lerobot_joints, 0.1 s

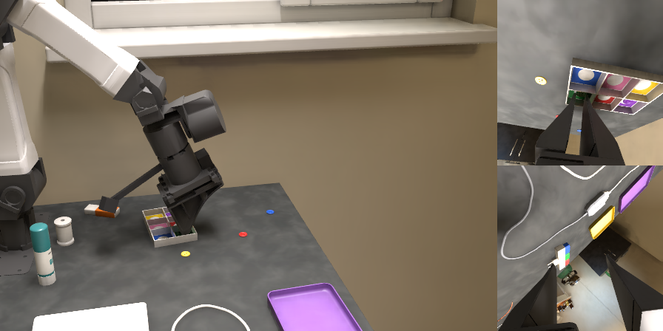R joints -36 -23 130 45 47 -6, 309 -341 135, 68 35 -64, 9 83 55, 75. L joints 6 -4 132 31 97 16, 337 280 18, 36 8 -93, -20 98 1, 14. Camera 326 -575 516, 13 90 -41, 99 -14 1
{"right_j1.pos": -36.1, "right_j2.pos": -22.6, "right_j3.pos": 129.7, "right_j4.pos": 44.9, "right_j5.pos": 46.7, "right_j6.pos": -6.2, "right_grip.pos": 100, "left_j1.pos": 5.6, "left_j2.pos": -3.6, "left_j3.pos": 132.3, "left_j4.pos": 31.0, "left_j5.pos": 96.6, "left_j6.pos": 15.8, "left_grip.pos": 18}

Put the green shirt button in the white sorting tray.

{"right_j1.pos": -36.1, "right_j2.pos": -22.6, "right_j3.pos": 129.7, "right_j4.pos": 44.9, "right_j5.pos": 46.7, "right_j6.pos": -6.2, "right_grip.pos": 100, "left_j1.pos": 5.6, "left_j2.pos": -3.3, "left_j3.pos": 132.7, "left_j4.pos": 30.3, "left_j5.pos": 96.6, "left_j6.pos": 15.9, "left_grip.pos": 38}
